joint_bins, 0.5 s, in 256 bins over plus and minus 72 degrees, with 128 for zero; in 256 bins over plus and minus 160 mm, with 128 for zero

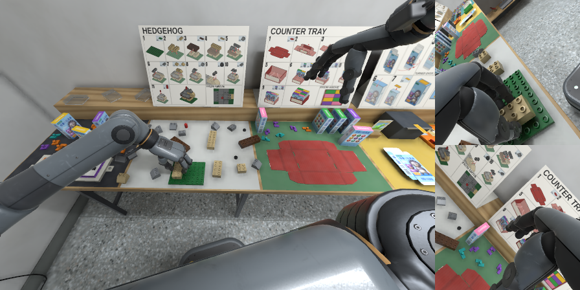R joints 94 135 -73 119 -68 70 -173, 400 -377 306, 0 0 -100, 100 1 0, 96, tips 17 -13 122, 29 106 123, 6 107 125, -18 107 121. L joints 42 57 -43 126 97 -73 -40, 418 56 38, -1 0 -100, 29 96 -1, 26, tips 17 -25 123, 25 -68 125, 6 -67 124, -13 -42 56. Torso joints 528. Head -14 51. Camera 124 -19 497, 61 -15 -77, -24 -97 0

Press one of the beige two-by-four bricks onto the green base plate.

128 128 128 128 128 128 128 255 128 128 128 128 128 128 128 128 128 128 128 128 128 127 127 127 127 128 127 30 128 128 128 128 128 128 128 128 128 128 128 128 128 128 128
